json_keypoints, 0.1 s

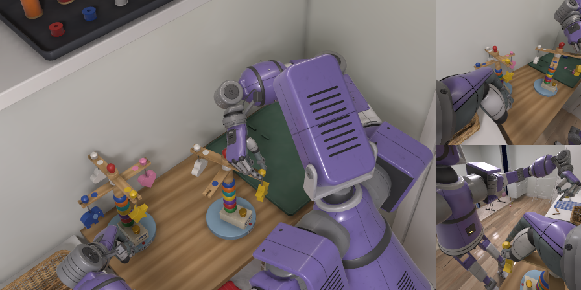R 316 -48 286, -61 -15 -78, -24 97 0, 7, tips 15 31 125, 15 62 126, 7 44 66, -10 41 59. L 422 323 267, -25 -43 -87, -87 50 0, 0, tips 21 -44 81, 18 -47 124, 6 -44 74, -10 -40 66. Base. Camera -219 680 1344, 47 -50 -72, -77 -63 -6
{"right": {"points": [389.0, -29.3, 379.4, 318.8, -60.8, 286.3, 312.2, -34.6, 286.3], "thumb": [15.3, 31.1, 124.5], "index": [15.5, 61.7, 126.2], "middle": [6.8, 44.4, 66.2], "ring": [-10.1, 41.4, 59.2]}, "left": {"points": [452.2, 374.4, 371.1, 413.5, 327.6, 267.1, 430.9, 317.6, 267.1], "thumb": [21.0, -43.6, 80.6], "index": [17.7, -47.3, 124.4], "middle": [6.1, -43.9, 74.3], "ring": [-10.2, -40.3, 66.1]}, "base": [0.0, 0.0, 0.000]}

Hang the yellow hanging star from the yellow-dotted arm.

{"right": {"points": [395.0, -30.3, 378.9, 322.6, -56.3, 286.2, 317.9, -36.9, 286.6], "thumb": [16.1, 38.3, 122.7], "index": [16.4, 54.1, 123.7], "middle": [6.8, 44.6, 66.3], "ring": [-10.1, 40.9, 59.8]}, "left": {"points": [452.2, 374.4, 371.1, 413.6, 327.6, 267.1, 430.9, 317.6, 267.1], "thumb": [21.0, -43.7, 80.7], "index": [17.3, -48.0, 124.2], "middle": [6.1, -43.9, 74.2], "ring": [-10.2, -40.3, 66.0]}, "base": [-0.1, 0.0, 0.000]}
